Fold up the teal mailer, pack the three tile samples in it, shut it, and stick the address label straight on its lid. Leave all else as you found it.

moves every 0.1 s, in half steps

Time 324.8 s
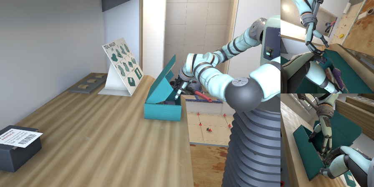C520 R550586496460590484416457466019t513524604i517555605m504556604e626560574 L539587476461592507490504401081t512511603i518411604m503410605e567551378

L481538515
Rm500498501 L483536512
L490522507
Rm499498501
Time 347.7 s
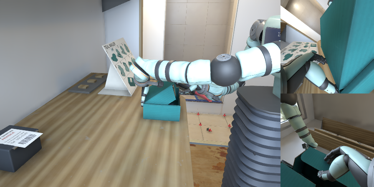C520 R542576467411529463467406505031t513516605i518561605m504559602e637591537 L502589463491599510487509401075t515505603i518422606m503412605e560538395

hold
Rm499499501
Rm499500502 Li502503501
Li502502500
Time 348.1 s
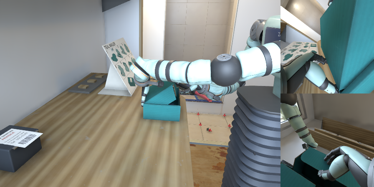C520 R542576467412529463467406505028t513518604i518560605m503557603e638591536 L502589463491599510487509401075t515505603i518422607m503412605e560538394

Rm500502502 Li501502500
Rm500503502 Li501501500
Rm500503502 Li501502501
Rm500503503 Li501503501
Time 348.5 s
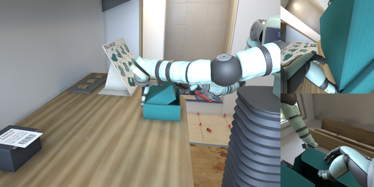C520 R542576467412529463467406505029t513518604i518560605m503559604e638591537 L502589463491599510487509401075t515505603i518421607m503412605e560538394

Rm500503502 Li501502500
R497498500501502498500t500498500i500503500m500506502 Li501501500
R508492499506510492500t500493500i500507500m500511501
R525486497514522485500i500507500m500511501 Li501501500
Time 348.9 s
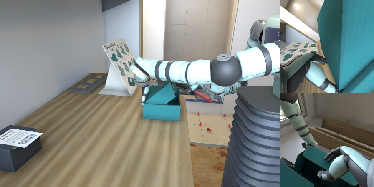C520 R543575467411534469464407504039t513514604i518565605m504568606e640592535 L502589463491599510487509401076t515505603i518421607m503412605e560538394

R534480496518528483500m500508500 Li501501500
R532478497518528483500
R530476498516526482500
R524470498515522481500m500498499 Lt501500500
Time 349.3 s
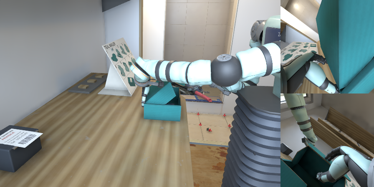C520 R550571467412548493452412501047t513511604i518568605m504573606e648595523 L502589462491599510487509401076t516505603i518421606m503412605e560538394

R516454499510512477500m500495499 Lt500499500
R506438502506500472500 Lt499500500
R493428502505492471500m500497500e438494460
R483424502504488468500m500498500e405486462 Lt499500500
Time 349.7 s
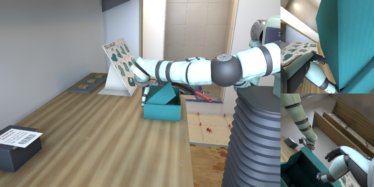C520 R550558468424565495435424496045t513511604i518568605m504568605e642595513 L502589462491599510487509401075t515505603i518421606m504412605e560538394

R472430504502486464500e386474458
R462440504502486464500e381462454 Lt498502501i500502500
R448454505504486465500e384452461 Lt498504501
R437468507504488468500e391446477
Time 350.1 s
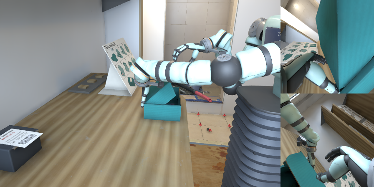C520 R540548469445583491418444485044t513511604i518568605m504568605e617587503 L502589462491599510487509401078t513508604i517422606m503412605e560538394

R457480507503492480500e432462490
R488490503500498493500e476484499 Li501502501
hold
hold
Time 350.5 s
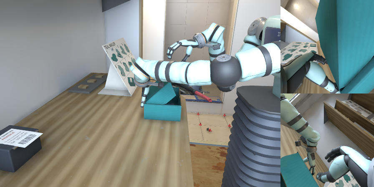C520 R536546469451586490415450483044t513511604i518568605m504568605e608582502 L502589462491599510487509401079t513509604i518423607m503412605e560538394

hold
hold
R499500502 Li500501500
R500502503 Li500500499
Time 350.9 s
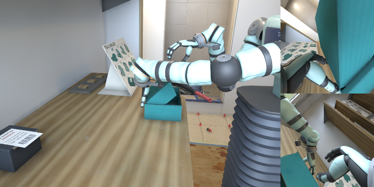C520 R536546469451586491415450483044t513511604i518568605m504568605e608582502 L502589462491599510487509401078t513509604i518424607m503412605e560538394

Li500499500
Li500500501
hold
Li500499499
